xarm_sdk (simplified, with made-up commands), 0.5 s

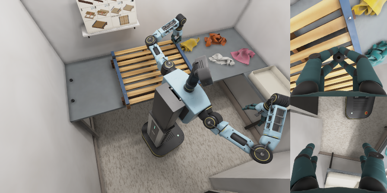R 362 -349 315, 0 0 -100, 0 100 0, 112, tips 19 -66 131, 19 66 131, -19 66 131, -19 -66 131. L 395 527 252, -1 0 -100, 80 -60 0, 0, tips 19 8 130, 19 -8 130, -19 -8 130, -19 8 130. Base. Camera -455 -266 1245, 26 39 -88, 85 -53 2
right.set_servo_cartesian([362.4, -348.9, 315.4, 179.9, 0.2, 180.0])
right.set_gripper_position(850)
right.move_thumb(18.6, -65.9, 131.2)
right.move_index(18.6, 65.7, 131.2)
right.move_middle(-18.6, 65.7, 131.2)
right.move_ring(-18.6, -65.7, 131.2)
left.set_servo_cartesian([394.8, 526.5, 252.0, -179.9, 0.4, 53.4])
left.set_gripper_position(0)
left.move_thumb(18.7, 8.1, 130.2)
left.move_index(18.6, -7.7, 130.2)
left.move_middle(-18.6, -7.5, 130.3)
left.move_ring(-18.6, 7.7, 130.3)
base.move(0.0, 0.0, 0.0)

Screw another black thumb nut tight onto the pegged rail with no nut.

right.set_servo_cartesian([362.5, -349.0, 315.4, 179.9, 0.1, 180.0])
left.set_servo_cartesian([460.2, 560.9, 241.9, -180.0, 0.1, 76.1])
left.move_thumb(18.9, 8.7, 130.3)
left.move_index(18.6, -6.7, 130.2)
left.move_middle(-18.6, -6.6, 130.3)
left.move_ring(-18.6, 6.7, 130.3)
base.move(0.1, -0.2, 0.0)
